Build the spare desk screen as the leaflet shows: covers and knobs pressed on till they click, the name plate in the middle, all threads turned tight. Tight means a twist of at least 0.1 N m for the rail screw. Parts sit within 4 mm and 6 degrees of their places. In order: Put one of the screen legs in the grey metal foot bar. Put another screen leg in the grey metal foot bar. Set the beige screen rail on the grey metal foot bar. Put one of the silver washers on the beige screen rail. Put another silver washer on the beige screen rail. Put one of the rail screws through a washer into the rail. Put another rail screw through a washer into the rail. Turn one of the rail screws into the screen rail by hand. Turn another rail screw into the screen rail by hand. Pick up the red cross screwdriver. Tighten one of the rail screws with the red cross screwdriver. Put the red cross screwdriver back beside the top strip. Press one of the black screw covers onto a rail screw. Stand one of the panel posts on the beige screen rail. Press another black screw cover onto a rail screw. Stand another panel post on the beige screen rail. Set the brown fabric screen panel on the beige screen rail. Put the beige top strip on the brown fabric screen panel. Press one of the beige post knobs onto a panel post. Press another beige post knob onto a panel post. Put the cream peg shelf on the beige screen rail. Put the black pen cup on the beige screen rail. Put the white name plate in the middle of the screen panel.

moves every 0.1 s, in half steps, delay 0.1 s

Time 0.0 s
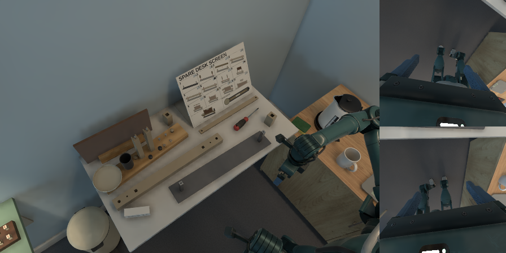C559 R592740344500600500568500573110e660697374 L547728271500600500567500574110e509691209

hold
R500494500 L500494500
R500480500e500482500 L500480500e500482500
R500464500e500464500 L500464500e500464500
R500452500e500454500 L500454500e500454500
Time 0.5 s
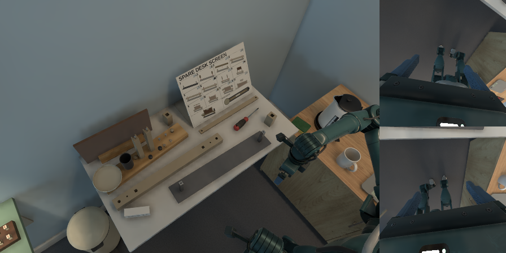C559 R592736344500600500568500573110e660693374 L547724271500600500567500574110e509687209

R500450500e500454500 L500450500e500454500
R500454500e500456500 L500452500e500456500
R500464500e500460500 L500462500e500460500
R500480500e500472500 L500480500e498472500
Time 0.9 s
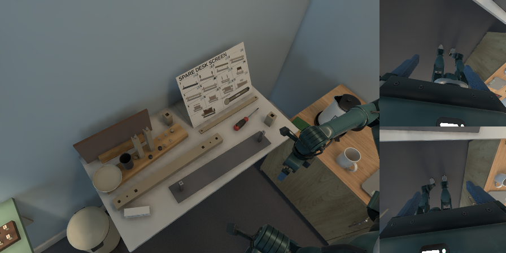C559 R592726344500600500568500573110e660684374 L547714271500600500567500574110e509677209

L500496500
hold
hold
hold
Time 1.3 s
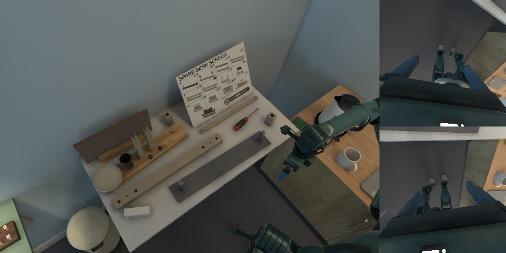C559 R592726344500600500568500573110e660682374 L547713271500600500567500574110e509676209

hold
B503499499
B510498496
B520496493
B530494489
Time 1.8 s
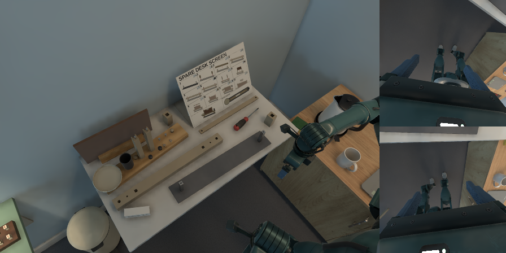C559 R592725346500600500569500573110e659682375 L546713274500600500568500574110e508676211

B539492486
B547491484
B553490481
B559488479
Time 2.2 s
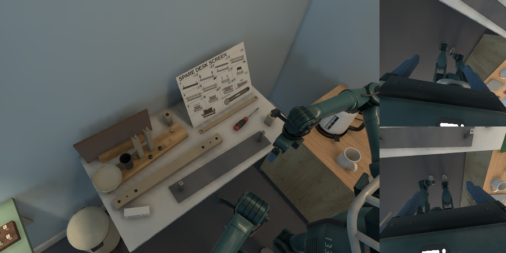C559 R584725365500600500572500569110e653682392 L535713296500600500571500570110e493676236

B563487477
B566486476
B567486476
B566486476
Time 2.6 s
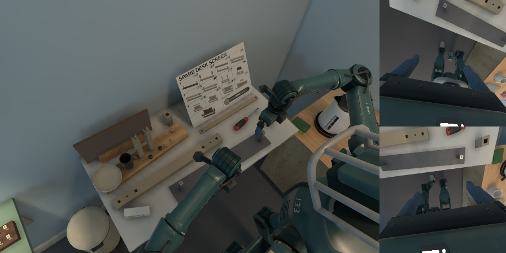C559 R576725392500600500577500564110e647682414 L521713327500600500576500565110e476676270

B564486477
B560487478
B555489480
B550490482
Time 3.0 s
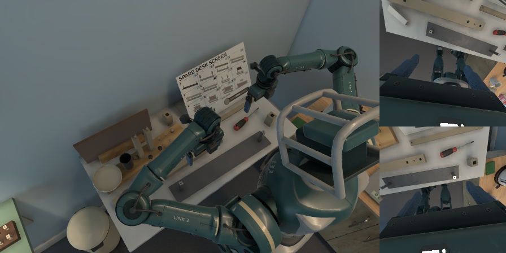C559 R571726418500600500581500558110e643682434 L512713356500600500580500559110e462676302

B542491485
B534493488
B525495491
B515497494
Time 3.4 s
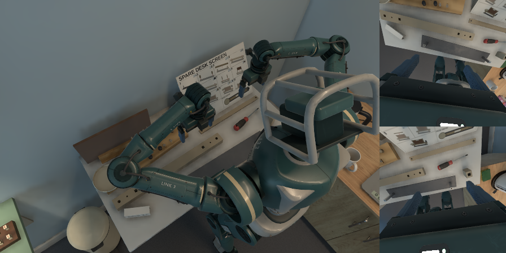C559 R568726434500600500583500555110e641682447 L507713374500600500583500556110e456676322

B506499498
hold
hold
hold
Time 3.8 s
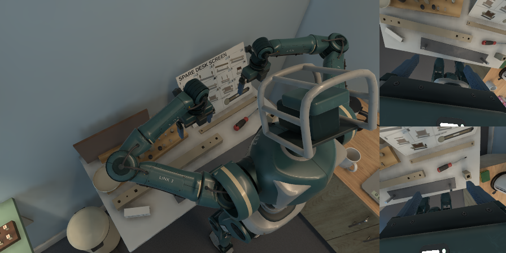C559 R568725434500600500584500555110e641682448 L506713375500600500583500556110e455676323

hold
R508512502500500500460 L495512511502500500460
R518526502500498500460 L489524522502498502460
R532548503500496500460 L481544539503496503460
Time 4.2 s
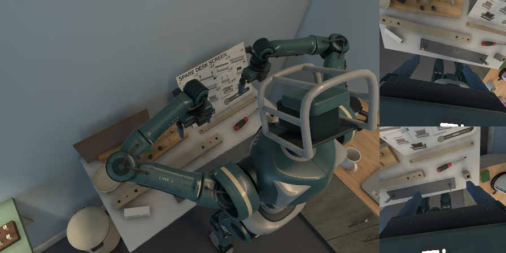C559 R570728435500600500583500555101e643684448 L505716377499600501582500557098e455677324

R544566506500494500460 L473562555505494505460
R554578506500494500465 L467574564507494506500
R558582505500494500500 L464576570509494506500
R558584505500494500500 L463578572509494506500e502532527
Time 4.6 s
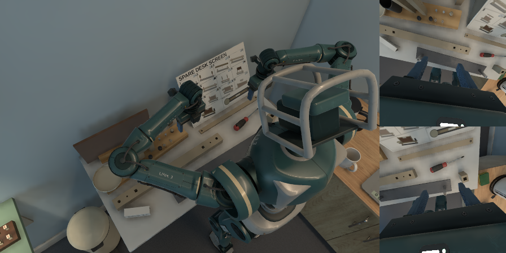C559 R580744436500600500581500559065e655692444 L499730390495600505580501560062e455684329

R558586505500494500500 L463580572508494508500e506526530
R558586507500494500500 L463578572510494509500e509528533
R558584507500494500500e557518466 L463578572511492507500e510536535
R558584505500494500500 L463578572509492506500
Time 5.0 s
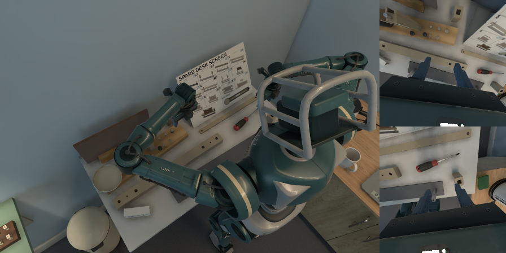C559 R593763437500600500578500563057e667698438 L491748406490599510577501564058e456691337

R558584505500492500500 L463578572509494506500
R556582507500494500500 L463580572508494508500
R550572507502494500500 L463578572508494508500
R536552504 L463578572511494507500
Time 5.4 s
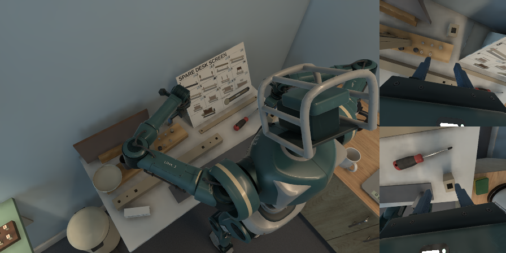C559 R604779438500600500575500566057e674700432 L484763419485598514574502567058e459697343

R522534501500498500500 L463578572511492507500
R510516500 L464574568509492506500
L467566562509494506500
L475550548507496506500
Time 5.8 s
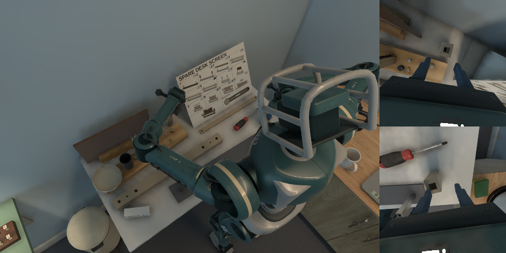C559 R608785438500600500574500567057e677701430 L475781435479596519570501572058e467708355

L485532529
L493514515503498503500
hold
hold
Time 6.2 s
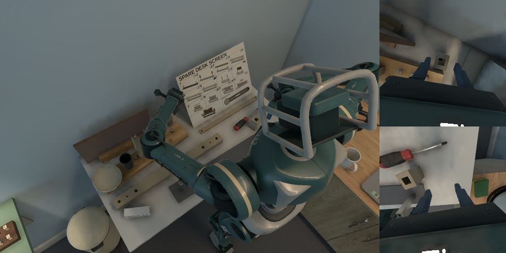C559 R608785438500600500574500567057e677701430 L473785439477595521569501572058e470711358

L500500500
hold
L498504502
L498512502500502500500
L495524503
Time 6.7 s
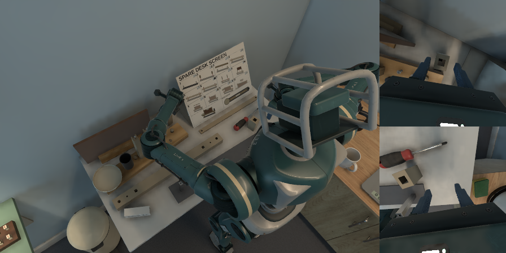C559 R608785438500600500574500567057e677701430 L473786439477595521569501572058e470711358

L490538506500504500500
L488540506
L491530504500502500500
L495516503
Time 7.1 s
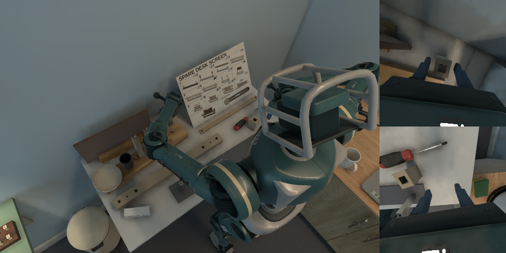C559 R608785438500600500574500567057e677701430 L471794440477595521571501571058e472715359

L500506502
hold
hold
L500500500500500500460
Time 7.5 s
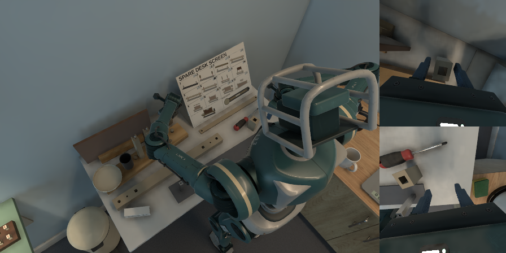C559 R608785438500600500574500567057e677701430 L471795440477595521571501571058e473716359

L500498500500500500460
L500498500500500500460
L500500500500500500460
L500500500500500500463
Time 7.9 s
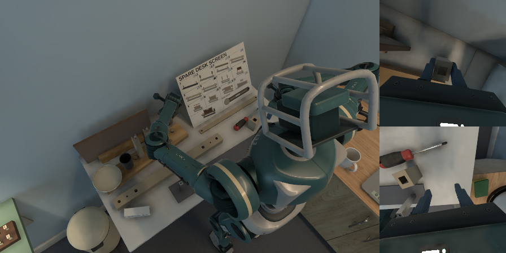C559 R608785438500600500574500567057e677701430 L471794440477595521571501571034e473716359

hold
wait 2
R490490498500498500500 L500488500
R477480495 L500476500
R450472487500494500500 L500470502
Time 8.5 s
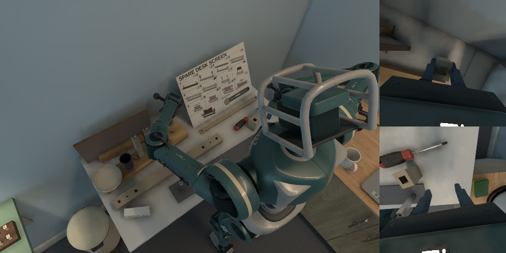C559 R607784438500600500574500568057e676701431 L471793440477595521571501571033e472714359

R429474478500492500500 L500472502
R419496476500490500500e423512552 L500484500
R421520476500490500500 L498494500
R442528483500494500500 L500500500
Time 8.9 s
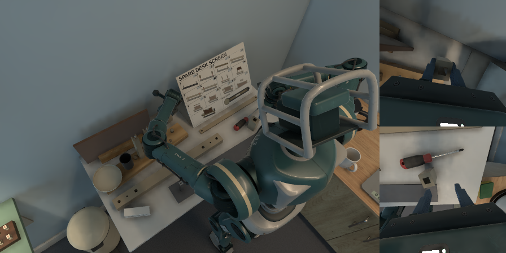C559 R594780435500600500570500571057e665703438 L471788441477595521571501571033e471713359

R465524490500496500500
R486512497
hold
R500500500
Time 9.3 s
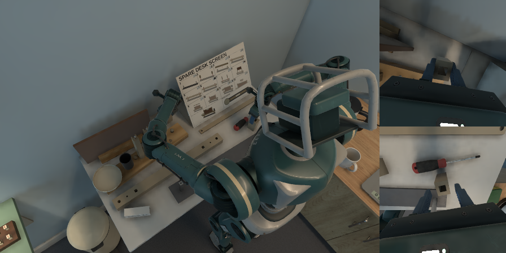C559 R585785432500600500567499574057e655707443 L471788441477595521571501571033e471712359

hold
R500502500
R500508500
R500518500
R500532500
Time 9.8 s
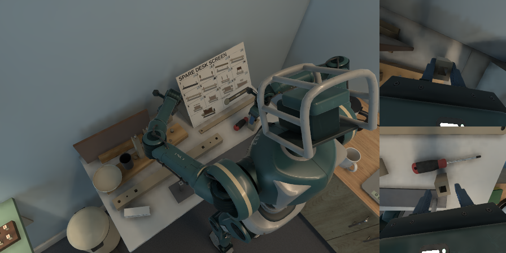C559 R585787432500600500567500574057e655707443 L471788441477595521571501571033e471713359

R502542500
R502536498
R500524500
hold
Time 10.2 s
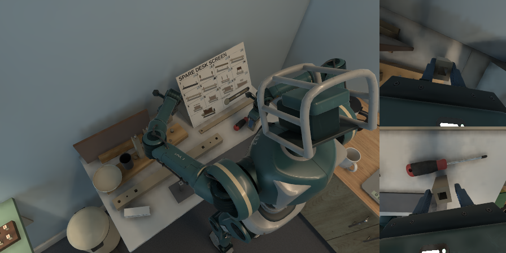C559 R585794432500600500567499574057e653711443 L471788441477595521571501571033e471712359

hold
R500500500
R500500500500498500460
R500500500500498500460
R500500500500500500460
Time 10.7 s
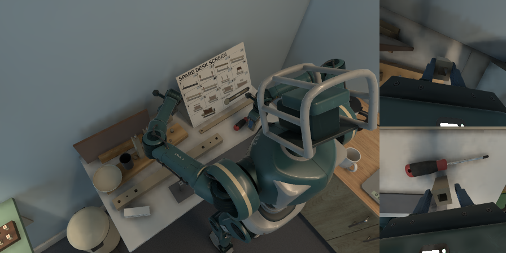C559 R585795432500600500567499574050e653711443 L471788441477595521571501571033e471713359

R500500500500502500460
R500500500500500500464
hold
hold
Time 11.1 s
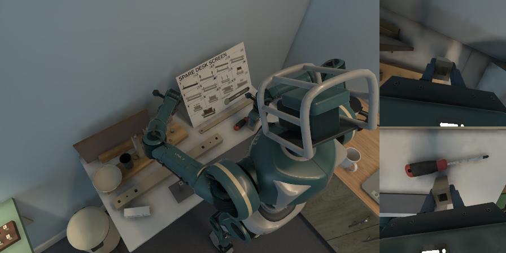C559 R585795432500600501567499574034e653711443 L471788441477595521571501571033e471712359

hold
R500486500 L499486496
R498470500500502500500 L500470492
R494444501500506500500 L498444483500502500500
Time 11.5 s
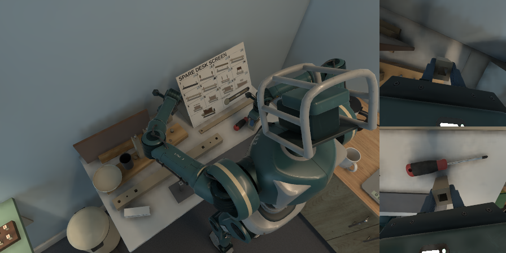C559 R585792432500600501567499574034e654709443 L471785440477595522571501571033e470711357

R485424503500514500500 L499424475498504500500
R463418510500520500500 L496408470500504500500
R443424516500522500500e450470522 L499404469500504500500
R432430518500522500500e439474523 L497400469498504500500
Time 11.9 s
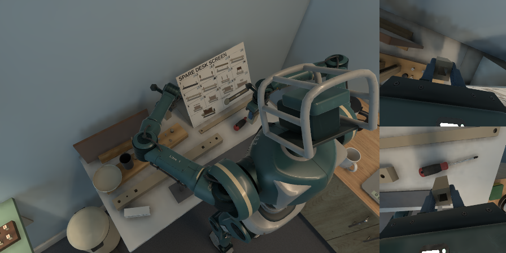C559 R578775434500600500576500565034e650704446 L470767434478595523573501569033e463701350

R436438518500522500500e443482518 L497400467498506500500
R454456512500516500500e454484512 L499398467
R472474508500510500500e476492507 L499402467500504500500
R487488505e485496503 L497402460498506500500
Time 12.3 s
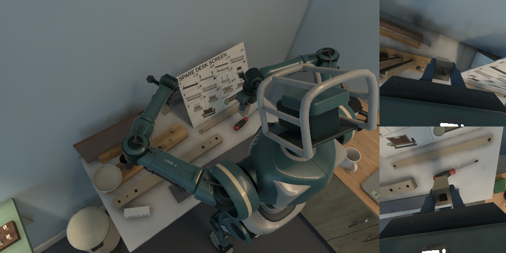C559 R567765437500600500584500555034e641701449 L470745427479595523575501566033e459691343

R496496501 L496406452
L496422438500504498500
L495438423500506500500
L492466408498506500500
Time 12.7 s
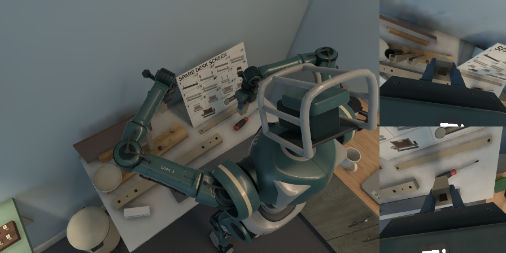C559 R567765437500600500584500554034e640700449 L469728414480595524578501563033e455684330

L491494402498504500500
L493528406498504500500
L493554414500506500500
L494574425498506500500
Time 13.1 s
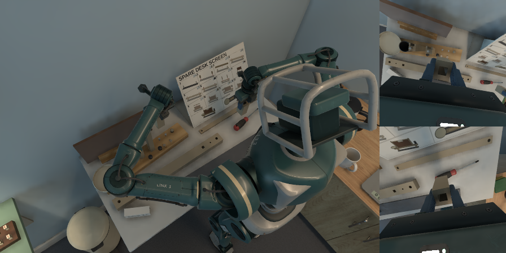C559 R567765437500600500584500554034e640700449 L467732394480595525580501560033e452688310

L496580436498504498500
L496588444500504498500
L497590450500504500500e507524442
L496588454500504500500e508516455
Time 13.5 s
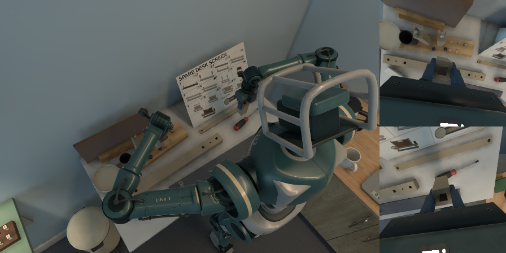C559 R567764437500600500584500554034e640700449 L466751381482595525582501557033e452695296

L497578460500504500500e509518459
L498556471500504500500
L500536482
L500516490
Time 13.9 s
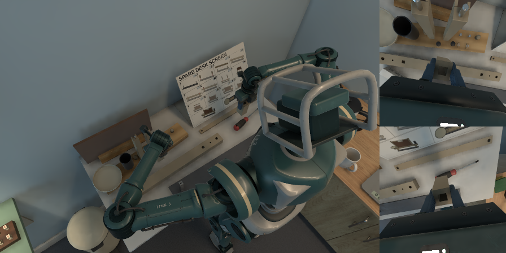C559 R567765437500600500584500554034e640700449 L466764375483595525584501555033e454698290

hold
L500500500
hold
B498500500
B490498500
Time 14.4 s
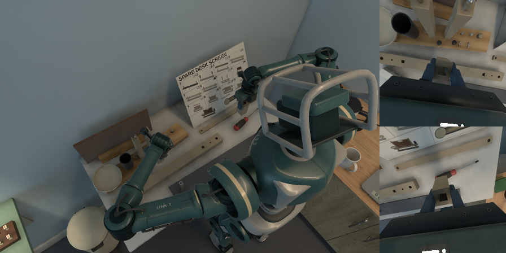C559 R567765437500600500584500554034e640700449 L466765374483595525583501555033e454698290

B476496500
B462493500
B452491500
B449490501
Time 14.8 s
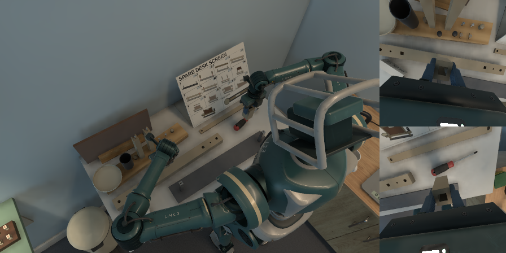C559 R577765426500600500584500554034e650700438 L476765363483595525583501555033e464698279

B453491501
B464493500
B480496500
hold
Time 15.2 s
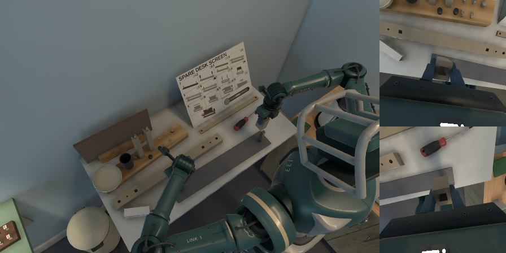C559 R589764414500600501584500554034e662700427 L488764351482595526583501555033e476698267

hold
hold
hold
hold
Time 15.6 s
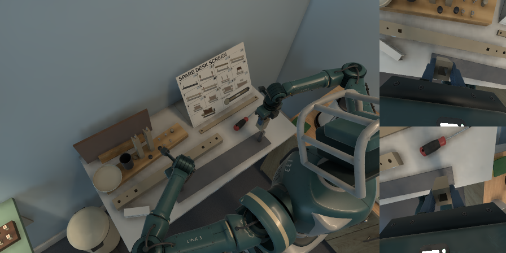C559 R588765415500600500584500554034e661700427 L487765352483595525583501555033e475698268

hold
hold
R506504491 L506504491
R515508481 L515508481
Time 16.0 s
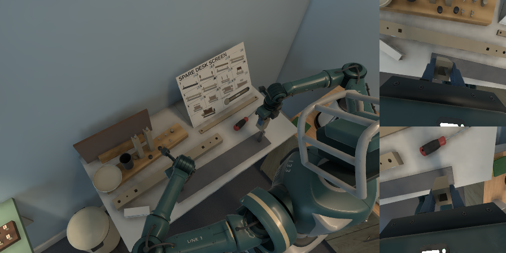C559 R588765415500600500584500554034e661700427 L487765352482595525583501555033e475698268

R518512475 L517512477502500500500
R515512479 L515512479
R509510488 L509510486
R503510495 L503510495
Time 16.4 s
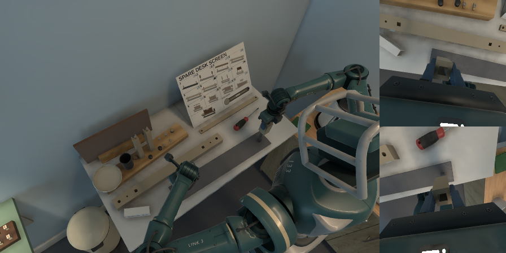C559 R592767410500600500584500554034e664701427 L491767347482595526583500555033e477699263

R500510500 L500510500
R500510502 L500510502
hold
hold
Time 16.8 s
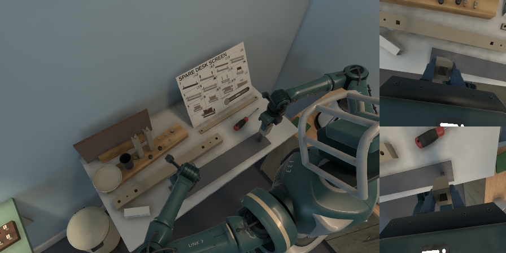C559 R592768410500600501584500554034e664702426 L491768347482595526583501555033e477699264

R500506502 L500504500
R500504502
R498502502 L498502502
hold
hold
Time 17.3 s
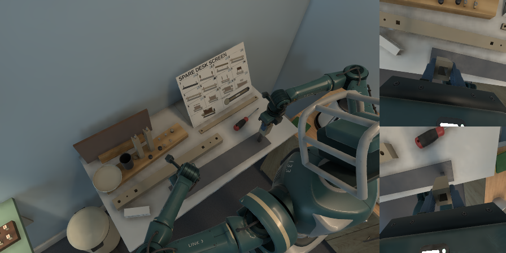C559 R592768410500600500584500554034e664702427 L491768347482595526583500555033e477699264

R498502498 L498502498
hold
R503500497 L501502496
R504500499 L504502499
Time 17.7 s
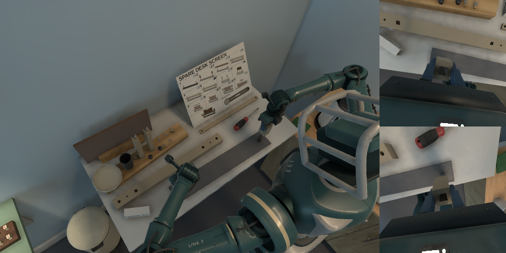C559 R591769410500600501584500554034e663702427 L491768347482595526583500555033e477699263

R506500501 L506502501
R503500505 L503502505
R501500506 L501502506
R495500503 L497502505
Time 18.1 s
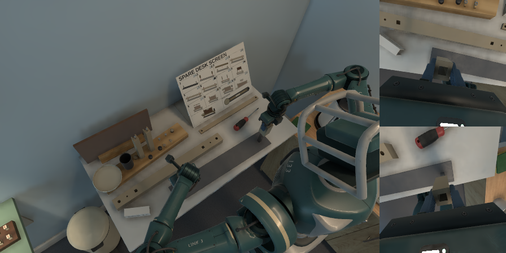C559 R592769410500600500584500554034e664702426 L491768347482595526583501555033e477699264

R493500503 L495502503
R495500497 L494502499
R497500493 L495502495
R501500494 L499502494
